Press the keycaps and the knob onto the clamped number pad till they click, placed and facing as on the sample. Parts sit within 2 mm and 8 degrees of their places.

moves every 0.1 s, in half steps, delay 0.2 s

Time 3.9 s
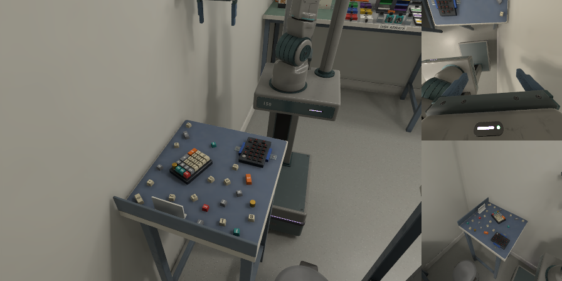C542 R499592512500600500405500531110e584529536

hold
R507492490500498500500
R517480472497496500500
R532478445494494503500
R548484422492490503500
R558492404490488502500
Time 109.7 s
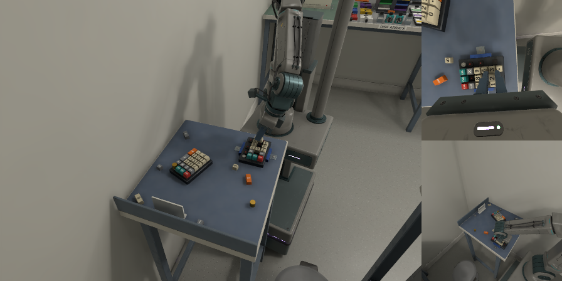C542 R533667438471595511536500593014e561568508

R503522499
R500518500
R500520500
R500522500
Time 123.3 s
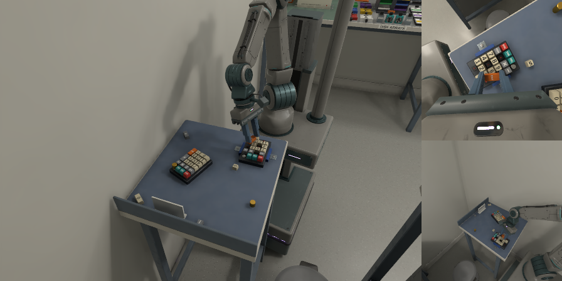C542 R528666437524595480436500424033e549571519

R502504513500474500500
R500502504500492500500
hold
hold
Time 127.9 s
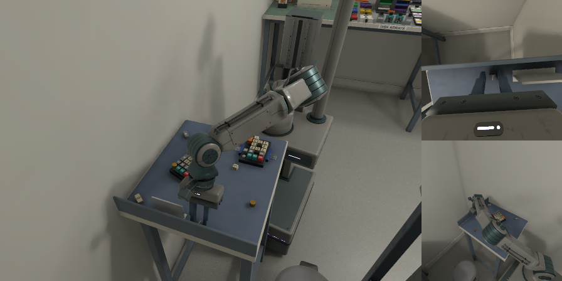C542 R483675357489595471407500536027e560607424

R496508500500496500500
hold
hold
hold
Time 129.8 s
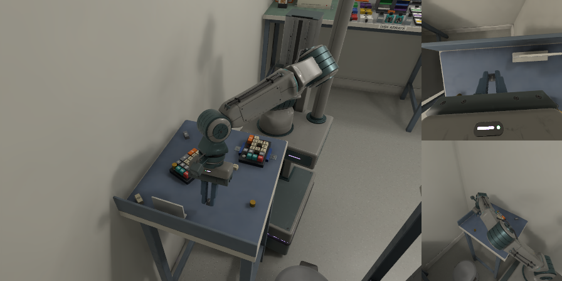C542 R492665370489595470406500534014e570595435

R578500608e558448605
R577502605e557458607
R575502604e568476592
R576504602e583494583
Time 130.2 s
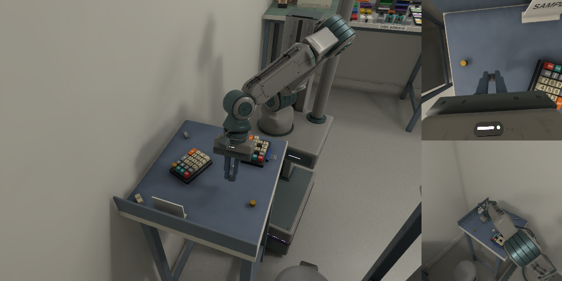C542 R508665392489595470406500535014e584582456

R575506601503502499500e590508575
R560508583
R543506556
R521502527
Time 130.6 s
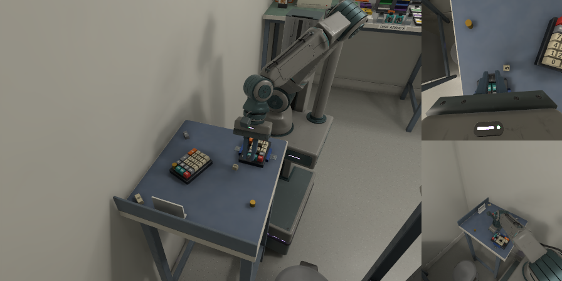C542 R524666414489595471407500536014e600580474

R508500510
R499500502
hold
R500500500
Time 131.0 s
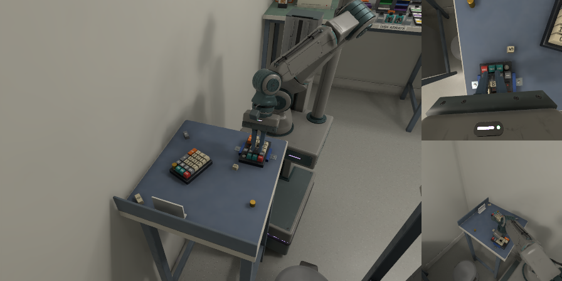C542 R529667422489595471407500536014e607582480

R500508500
R499516502
R497514501
R497508501
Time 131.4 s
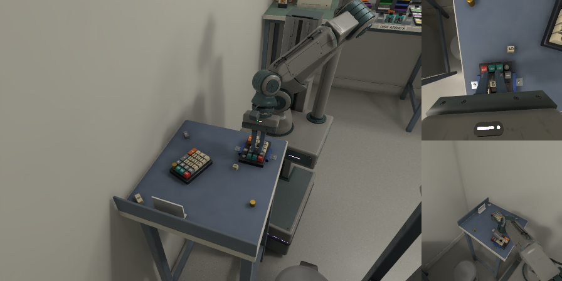C542 R529668422489595471407500536014e607582480

R500504500
R500502500500500500510
R500500500500500500505
hold
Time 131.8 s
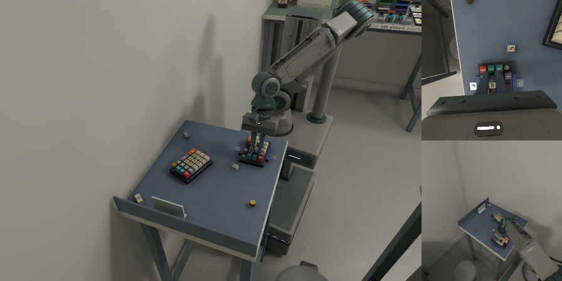C542 R529670422489595471407500536014e606581479

hold
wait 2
R500494500
R500490500
R500492500
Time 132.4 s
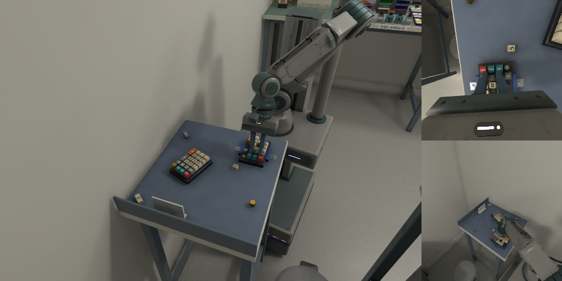C542 R529670422489595471407500536019e606581479

hold
hold
R500500500500500500481
hold
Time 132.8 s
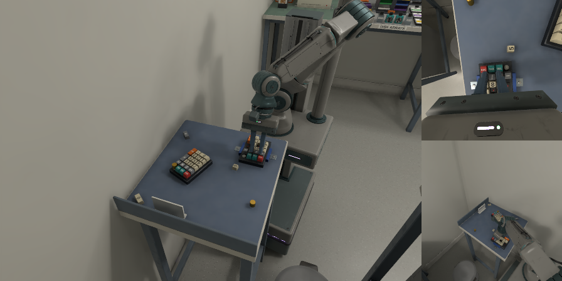C542 R529668422489595471407500536019e607582479

hold
hold
R500502500
R500510500
R499518502
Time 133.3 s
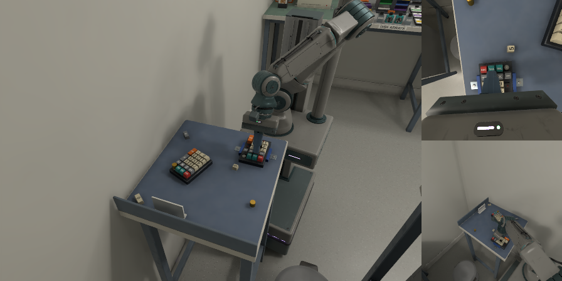C542 R529668422489595471407500536000e607582479

R499522502
R500522500500500500500
hold
R500522500
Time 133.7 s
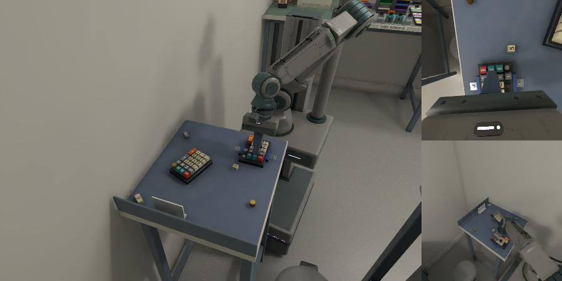C542 R529670422489595471407500536000e606581479

hold
hold
R500508500
R500492500
R500468500
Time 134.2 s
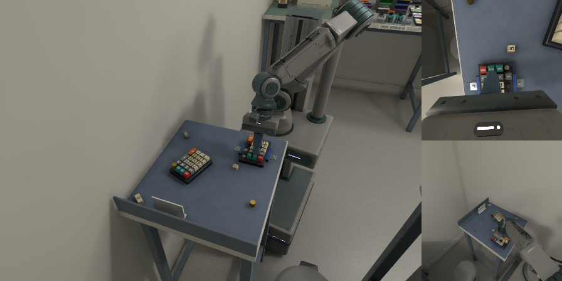C542 R529670422489595471407500536000e606581479

R494454499500502500527
R463490480500510500500
R430536460500516500500
R416554454500514500500
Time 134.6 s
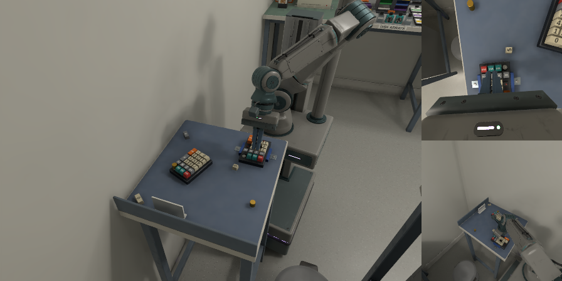C542 R528664421488595471407500537018e608582480

R421550457e388476453
R446532470e413480478
R474512485497502501500e458490496
R498500496
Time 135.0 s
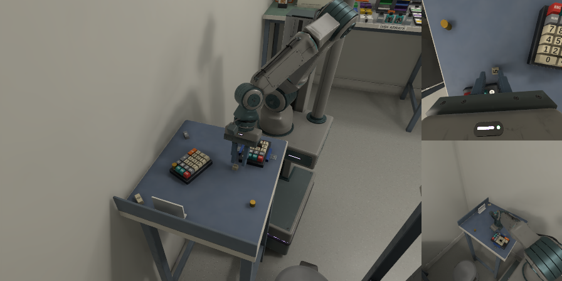C542 R512674412487595473410500544027e589578469

hold
hold
R500504500500498500500
R500508500500496500500
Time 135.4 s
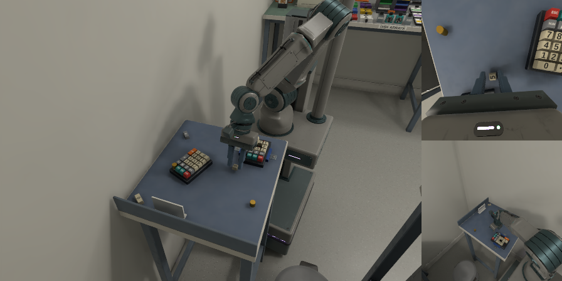C542 R510675411486595472411500545027e584576468

R497508501
hold
hold
R500498500500500500473
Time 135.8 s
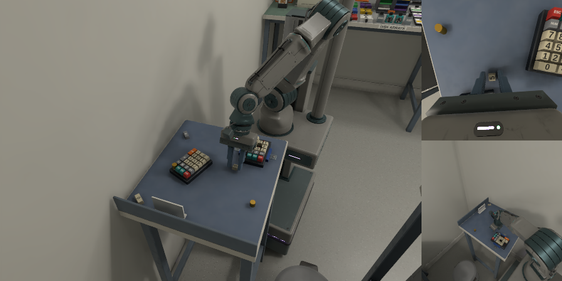C542 R510676411487595472410500544027e582576468

hold
hold
hold
hold
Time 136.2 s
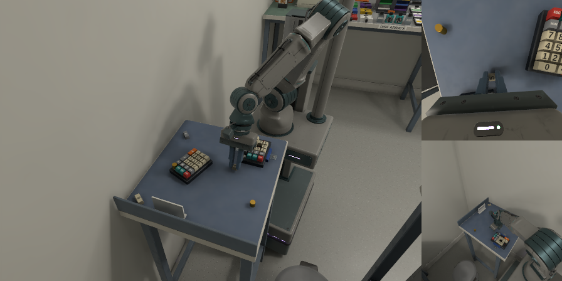C542 R510676411487595472410500544014e582576468

hold
R500468500
R502438501502502501500
R508440510502520501500
R516466519500544500500e586534482
R531488533500572500500
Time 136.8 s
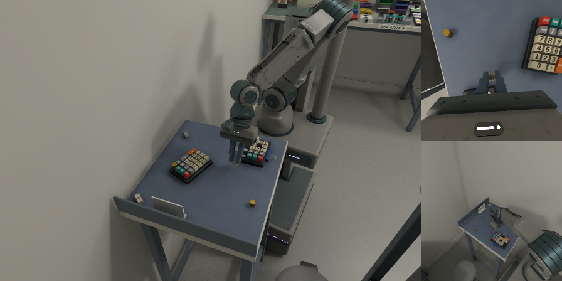C542 R511668412486595472411500545014e585576471

R542498546503592499500
R550500553503600499500
R550502556503602499500
R554506558503602499500
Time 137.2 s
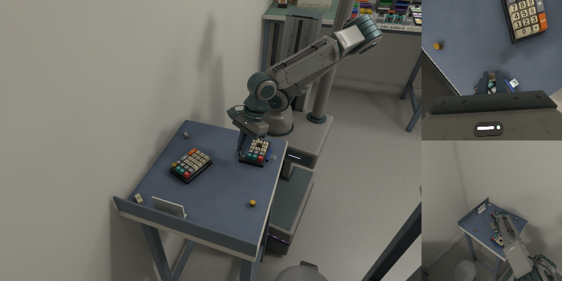C542 R518665419474595484447500585014e608588464

R551508554503600499500
R541508544502584501500e544596459
R529508529503562499500e523568465
R514504515501534498500e506534478
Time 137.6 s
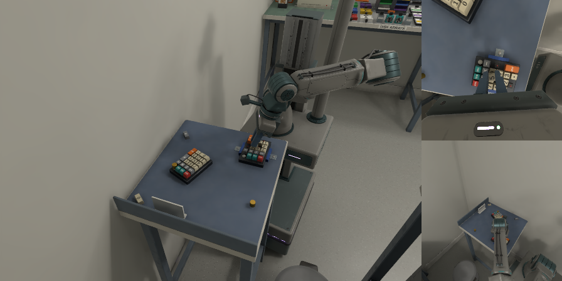C542 R529666430469595504516501599014e629612455

Re500508493
hold
hold
R500512500502498501500
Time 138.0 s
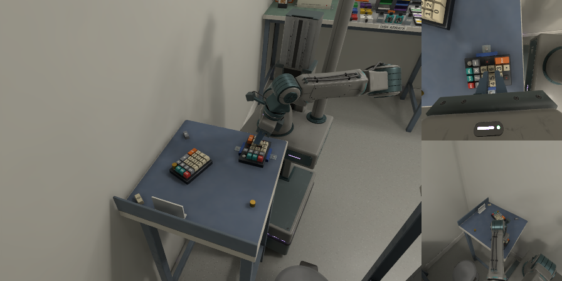C542 R531666433471595511536500593014e632621451

R501520498
R501518498500498500500
R500508500
R500504500
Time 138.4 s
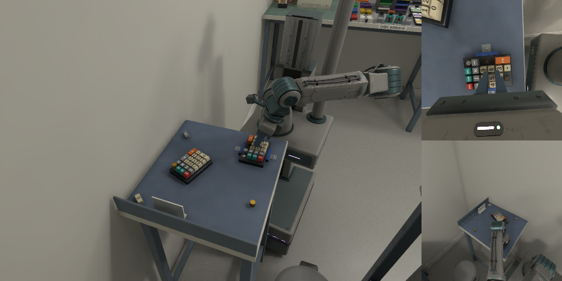C542 R532669433471595511536500593014e632622451

R500502500500498500510
R500500500500500500505
hold
hold
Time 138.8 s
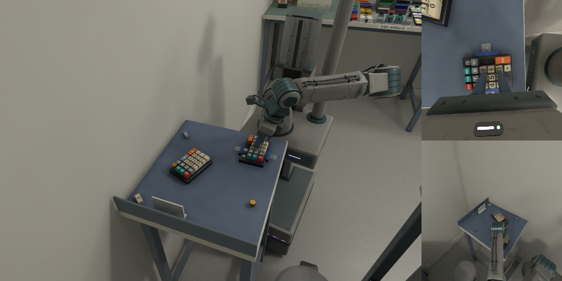C542 R532670433471595511535500594024e632622451

hold
hold
R500494500
R500490500
R500492500
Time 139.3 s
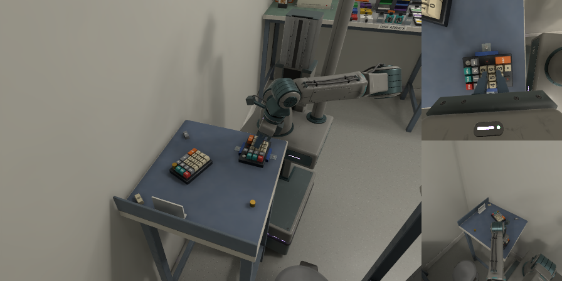C542 R532670433471595511535500594019e632622451

hold
hold
R497500501500500500481
hold
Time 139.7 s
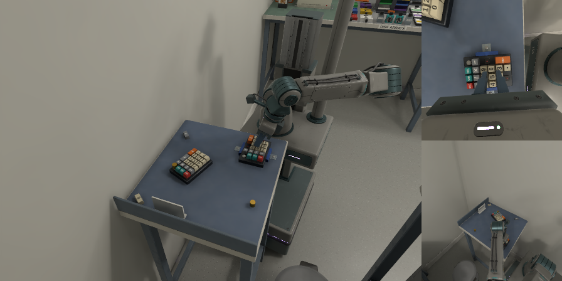C542 R532668433471595511535500594019e632622451

R500500500
hold
R500504500
R500510500
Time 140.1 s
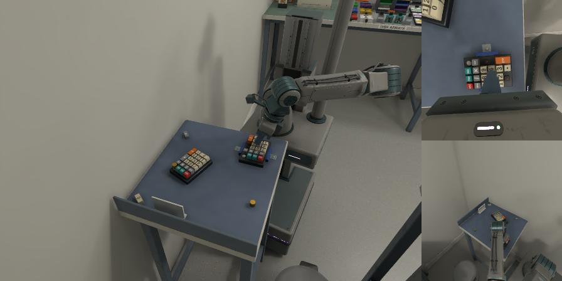C542 R532668433471595511535500594000e632622451

R500516500
R500522500
R500524500
hold
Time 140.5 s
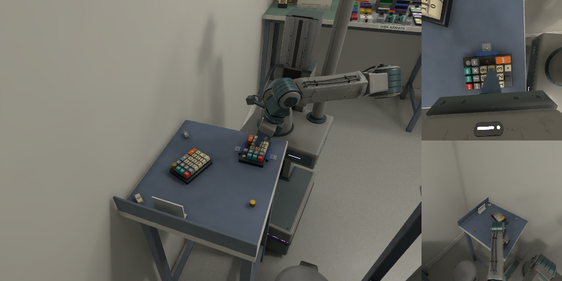C542 R532670433471595511535501594000e632622451

hold
R499508502
R499494502
R500478500
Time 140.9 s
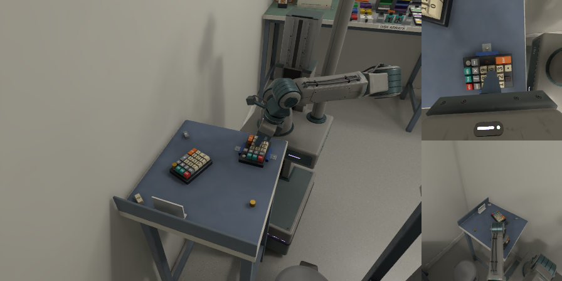C542 R532670433470595510535501594000e632622451

R497466501500500500527
R481472508500508500500
R462484517500516500500
R430494528500526500500
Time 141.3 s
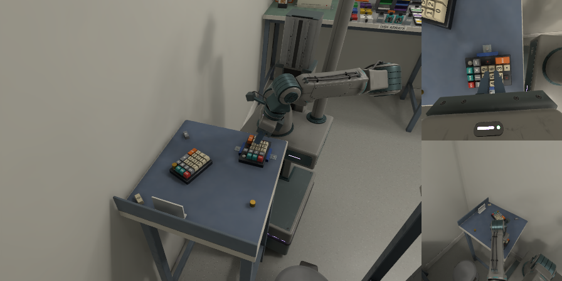C542 R531665433471595511536500593024e632620451

R406498536500534500500e413482424
R391500542500540500500e394482417
R390500543500540500500e385482424
R392500544500538500500
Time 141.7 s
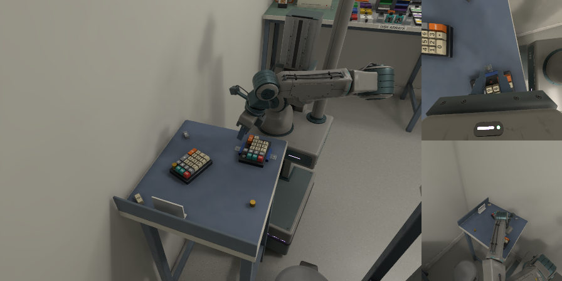C542 R515664439474595517554500584027e620617441

R391500542500538500500
R391500542502538501500
R390506543501538503500e364504458
R393526543499540502500e364516462
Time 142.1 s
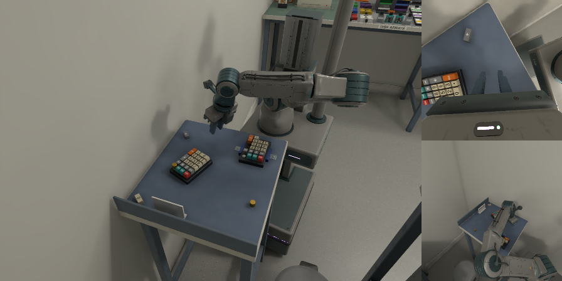C542 R492664448481595523576499565027e594613427

R398546541499538502500e369526470
R420552531500530500500
R446544519500522500500
R474526508501512503500
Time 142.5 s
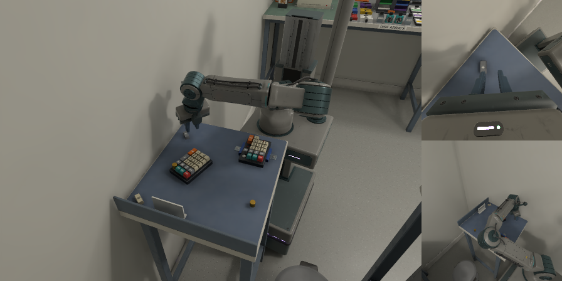C542 R470670457488595528591499542027e565615419

R492510502
hold
hold
R499504502
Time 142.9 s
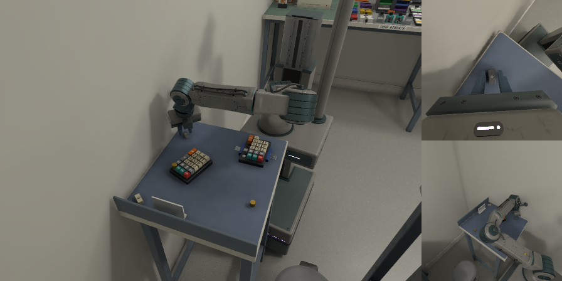C542 R465675459489595529594500535027e555619417

R499506502
R499506502
hold
hold
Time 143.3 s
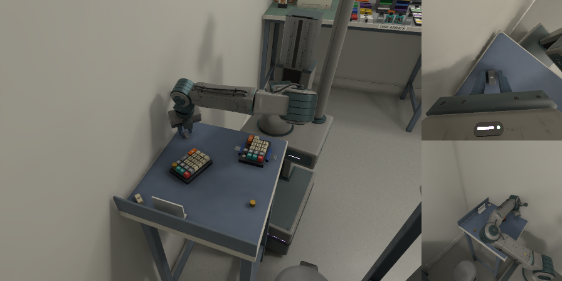C542 R465676459489595529594500535027e555619417

R498498499500500500473
hold
hold
hold
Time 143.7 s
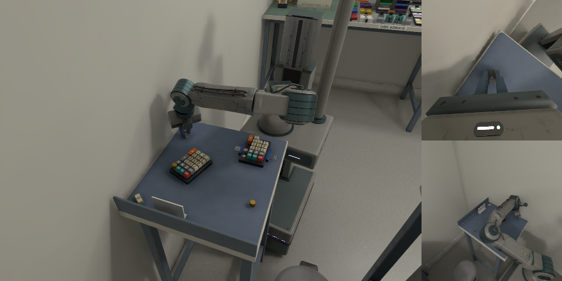C542 R465676459489595529594500535014e555619417

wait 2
R501466503
R502438501500496500500
R512442496498480499500e526468515
R524466487498460499500
